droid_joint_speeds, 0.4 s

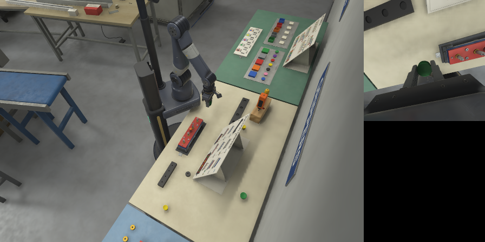R joints 62 9 130 1 41 -10, 170 -196 149, 1 1 -100, -79 -61 -2, 34. Torso joints 577. Base. Camera -300 -1101 1356, 17 57 -81, 92 -39 -9

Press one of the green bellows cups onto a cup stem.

[0.94, 0.02, -0.07, -0.01, 0.05, -0.93, 1.00, 0.000, 0.000, 0.000, 0.000]
